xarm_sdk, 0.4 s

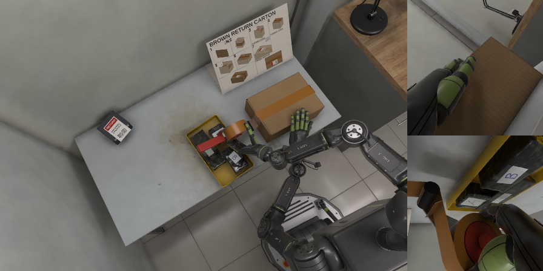R 593 177 164, 99 8 7, 1 58 -82, 96, tips 13 -5 125, 21 110 120, 4 112 123, -12 109 121, -28 107 101. L 526 -89 55, 79 -26 -56, -41 45 -79, 30, tips 55 -104 74, 27 -144 96, 5 -154 102, -18 -145 98, -40 -123 85. Base. Camera 259 424 1482, 28 -7 -96, -44 -90 -6
right.set_servo_cartesian([593.3, 176.6, 164.1, -85.0, 35.0, -82.5])
right.set_gripper_position(850)
right.move_thumb(13.5, -5.3, 124.6)
right.move_index(21.4, 110.4, 120.3)
right.move_middle(4.3, 112.0, 122.6)
right.move_ring(-12.5, 109.4, 120.8)
right.move_little(-28.0, 106.6, 100.8)
left.set_servo_cartesian([525.8, -88.9, 54.8, -125.0, 14.4, -117.9])
left.set_gripper_position(265)
left.move_thumb(55.3, -103.8, 74.2)
left.move_index(26.5, -143.8, 96.1)
left.move_middle(4.6, -153.6, 101.9)
left.move_ring(-18.2, -144.7, 97.6)
left.move_little(-40.1, -122.7, 84.6)
base.move(0.0, 0.0, 0.0)

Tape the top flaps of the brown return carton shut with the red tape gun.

right.set_servo_cartesian([593.0, 179.4, 164.8, -84.9, 35.2, -82.4])
right.set_gripper_position(762)
right.move_thumb(12.4, 21.7, 126.6)
right.move_index(19.9, 96.6, 124.3)
right.move_middle(5.8, 98.3, 124.4)
right.move_ring(-11.5, 97.4, 123.8)
right.move_little(-28.0, 106.7, 100.8)
left.set_servo_cartesian([527.1, -86.6, 45.1, -126.4, 15.2, -117.9])
left.set_gripper_position(127)
left.move_thumb(56.2, -103.8, 74.3)
left.move_index(28.2, -130.8, 109.1)
left.move_ring(-18.3, -144.8, 97.5)
left.move_little(-40.1, -122.4, 85.7)
base.move(0.2, 0.3, 0.0)
